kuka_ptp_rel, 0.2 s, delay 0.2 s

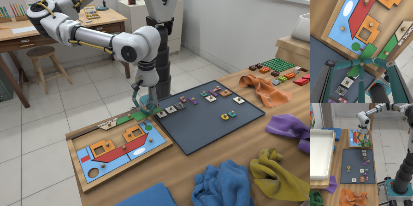R joints 40 68 -50 108 -110 86 31, 426 -324 790, 0 0 -100, -100 -7 0, 6, tips 0 -8 198, 9 5 199, -8 5 198. Torso joints 349. Base. Camera 912 -582 1288, -66 39 -64, 52 86 -1

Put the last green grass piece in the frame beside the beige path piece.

PTP_REL {A1 -2.69, A2 5.39, A3 0.08, A4 -2.78, A5 3.96, A6 -4.74, A7 -6.42}
GRIP(0.0)
